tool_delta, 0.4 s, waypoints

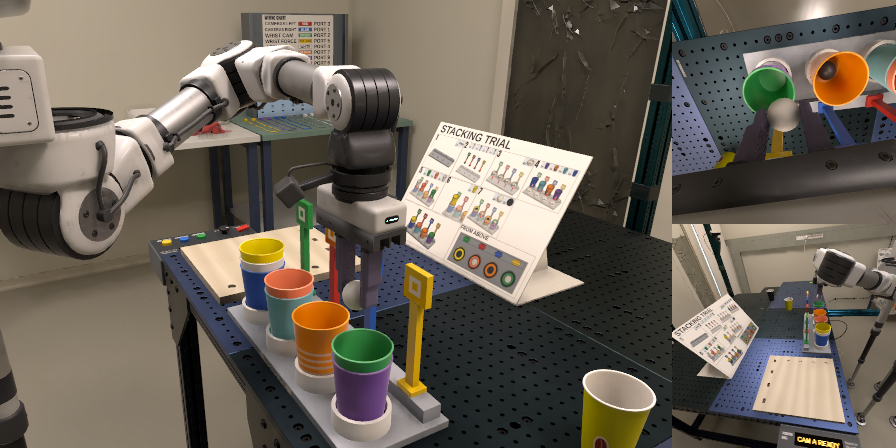R 27 302 593, -1 100 0, -57 -1 82, 35. Base. Camera 492, 0 35 94, 100 -1 0

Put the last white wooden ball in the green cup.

R505480526500500500496 B500500500
